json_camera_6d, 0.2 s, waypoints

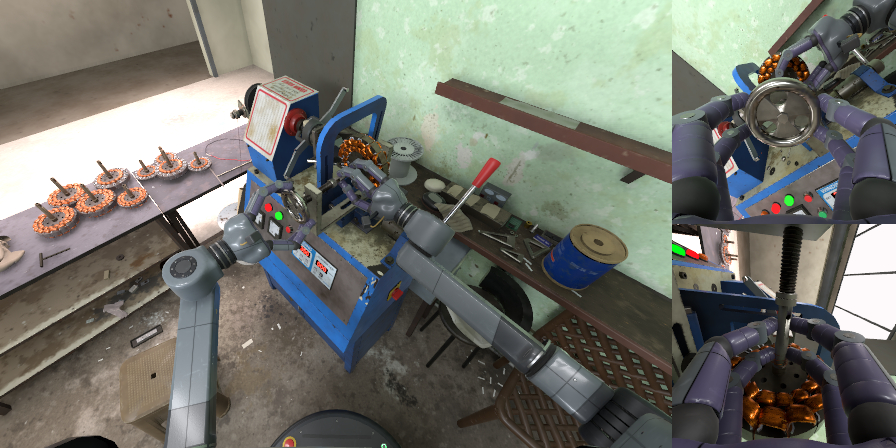R 32 -132 750, -69 -58 43, -5 -55 -83, 10, tips 22 -15 175, 22 15 175, -22 10 174, -22 -20 176. L -98 -39 676, 72 -53 45, 50 84 21, 81, tips 23 49 175, 22 -52 176, -22 -50 175, -22 47 176. Camera 683, 0 -65 -76
{"right": {"position": [0.032, -0.132, 0.750], "rotation": [-0.719, 0.600, -0.350, -0.051, -0.549, -0.834], "gripper": 0.010, "thumb": [0.022, -0.015, 0.175], "index": [0.022, 0.015, 0.175], "middle": [-0.022, 0.010, 0.174], "ring": [-0.022, -0.020, 0.176]}, "left": {"position": [-0.098, -0.039, 0.676], "rotation": [0.490, -0.076, -0.869, 0.496, 0.843, 0.206], "gripper": 0.081, "thumb": [0.023, 0.049, 0.175], "index": [0.022, -0.052, 0.176], "middle": [-0.022, -0.050, 0.175], "ring": [-0.022, 0.047, 0.176]}}

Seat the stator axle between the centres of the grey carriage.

{"right": {"position": [0.032, -0.133, 0.745], "rotation": [-0.718, 0.611, -0.332, -0.064, -0.534, -0.843], "gripper": 0.000, "thumb": [0.022, 0.011, 0.162], "index": [0.024, -0.018, 0.158], "middle": [-0.020, -0.013, 0.162], "ring": [-0.020, 0.023, 0.151]}, "left": {"position": [-0.098, -0.037, 0.673], "rotation": [0.653, 0.290, -0.700, 0.241, 0.796, 0.555], "gripper": 0.067, "thumb": [0.022, 0.042, 0.175], "index": [0.022, -0.038, 0.175], "middle": [-0.022, -0.037, 0.175], "ring": [-0.022, 0.036, 0.175]}}
